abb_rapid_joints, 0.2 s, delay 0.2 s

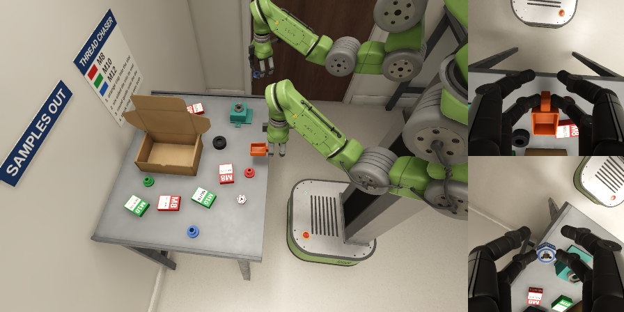R joints 21 -26 89 51 118 151 -27, 444 -333 975, 1 1 -100, -57 82 0, 40, tips 18 -28 146, 18 28 146, -18 19 145, -18 -19 145. L joints -32 -38 83 68 63 -152 9, 362 22 939, -1 1 -100, -5 100 2, 28, tips 18 22 146, 18 -22 146, -18 -12 144, -18 12 144. Torso joints 743. Camera 394 525 1703, 13 -51 -85, -99 -13 -7
T_ROB_R: MoveAbsJ [20.8,-26.0,89.2,51.1,118.2,150.6,-27.5], vmax, fine, tool0;
T_ROB_R: g_MoveTo 39.5;
T_ROB_R: Set_thumb [18.4,-27.7,146.2];
T_ROB_R: Set_index [18.4,27.8,146.4];
T_ROB_R: Set_middle [-18.4,19.4,145.4];
T_ROB_R: Set_ring [-18.4,-19.4,145.3];
T_ROB_L: MoveAbsJ [-32.2,-37.6,82.6,68.4,63.5,-152.4,8.8], vmax, fine, tool0;
T_ROB_L: g_MoveTo 27.8;
T_ROB_L: Set_thumb [18.4,21.7,146.1];
T_ROB_L: Set_index [18.4,-22.1,146.3];
T_ROB_L: Set_middle [-18.4,-12.4,143.5];
T_ROB_L: Set_ring [-18.4,12.4,143.5];
Set_torso [743.0];

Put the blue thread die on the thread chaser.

T_ROB_R: MoveAbsJ [35.3,-31.4,90.3,56.3,114.7,154.4,-40.9], vmax, fine, tool0;
T_ROB_R: g_MoveTo 39.8;
T_ROB_R: Set_index [18.4,28.1,146.4];
T_ROB_R: Set_middle [-18.4,5.0,139.9];
T_ROB_R: Set_ring [-18.4,-5.0,139.9];
T_ROB_L: MoveAbsJ [-44.0,-23.1,80.1,52.1,55.8,-141.5,11.1], vmax, fine, tool0;
T_ROB_L: g_MoveTo 28.1;
T_ROB_L: Set_thumb [18.4,21.6,146.1];
T_ROB_L: Set_index [18.4,-22.4,146.4];
T_ROB_L: Set_middle [-18.4,0.9,137.2];
T_ROB_L: Set_ring [-18.4,-0.9,137.2];
Set_torso [747.2];
